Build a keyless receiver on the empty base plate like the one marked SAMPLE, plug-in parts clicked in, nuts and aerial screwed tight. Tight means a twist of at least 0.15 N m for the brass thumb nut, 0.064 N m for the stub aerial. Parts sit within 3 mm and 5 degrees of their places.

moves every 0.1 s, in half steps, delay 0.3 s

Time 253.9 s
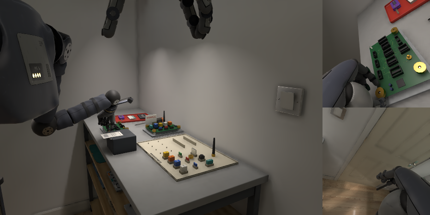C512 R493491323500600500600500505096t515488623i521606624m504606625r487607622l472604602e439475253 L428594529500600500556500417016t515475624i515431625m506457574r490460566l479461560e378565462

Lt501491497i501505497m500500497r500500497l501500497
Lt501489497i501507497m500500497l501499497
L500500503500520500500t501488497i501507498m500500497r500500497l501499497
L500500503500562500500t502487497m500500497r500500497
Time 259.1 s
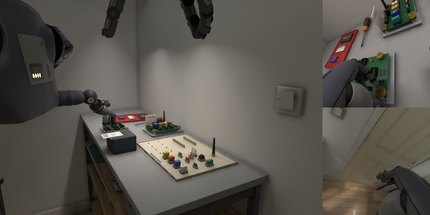C512 R493491323500600500600500505096t515488623i521606624m504606625r487607622l472604602e439475253 L429594529500600500444500417014t516475624i515435625m506456566r491460559l479460553e344539470

L500486500500458500500m500500502r500500504l501502503e538554466
L498492499499438502500m500500502r500500502l501501503
L498498499499426502500m500500502r500500502l500500502e568564476
L500500500502422501500m500500502
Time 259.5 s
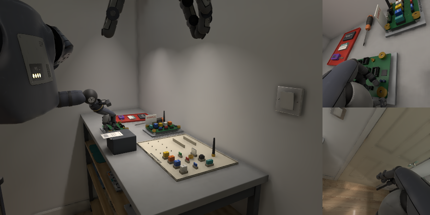C512 R493491323500600500600500505096t515488623i521606624m504606625r487607622l472604602e439475253 L429593529501600500450500413016t516475624i515433625m506455570r490460563l479460555e346543467

L502500501502420501500m500500502r500500501l500500501e586556492
L500502500499420502500l500500501
L500504500499428502500
L500514500499446502500m500501501
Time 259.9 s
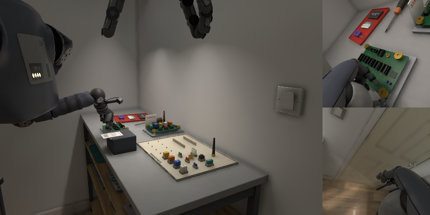C512 R493491323500600500600500505096t515488623i521606624m504606625r487607622l472604602e439475253 L428591529501600500508500400016t515475624i515432625m506456572r490460566l479461558e365560460

L500518500500466503500
hold
L498502499500496500500m500500501
hold
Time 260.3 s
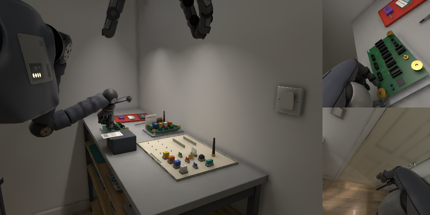C512 R493491323500600500600500505096t515488623i521606624m504606625r487607622l472604602e439475253 L428593529500600500553500415016t515475624i515432625m506456573r490460566l478461559e380567459

Lt500493500i500506500
Lt500488500i501510500
Lt500494500i501508500
Lt501497498i501500499m500500499r500500499
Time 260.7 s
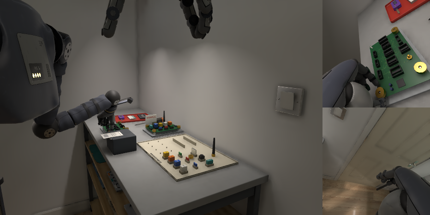C512 R493491323500600500600500505096t515488623i521606624m504606625r487607622l472604602e439475253 L428594529500600500556500417016t515475624i515432625m507457574r490460566l478461559e381567459

Lt501493497i501503498m500500497r500500497l501499498
Lt501489496i501507497
L500500503500520500500m500500497r500500497l501499497e471490505
L499500504500562500500t502487497i501508498m500500497r500500497
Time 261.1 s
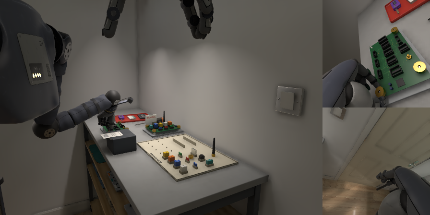C512 R493491322500600500600500505096t515488623i521606624m504606625r487607622l472604602e439475253 L428594529500600500556500417010t515472624i516438625m507456574r490460565l479461559e381567459

L499498504500594500500m500500497l500500498
L500498503500604500500t501487497m500500497r500500497l500500498e378428518
L502500501501606498500m500500497l500500498
L502500501500606497500t498488497m500500497r500499497l500499498
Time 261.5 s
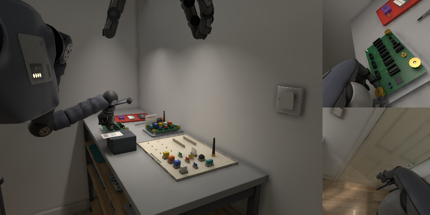C512 R493491322500600500600500505096t515488623i521606624m504606625r487607622l472604602e439475253 L428594529500600500529500404008t516471624i516439624m507456570r490460562l479460556e367561460

L502498501500584497500e422400554
L500498500501544498500t496489497m500500497r500499498l500499498
hold
Li502509497m500499498r500499498l500499498
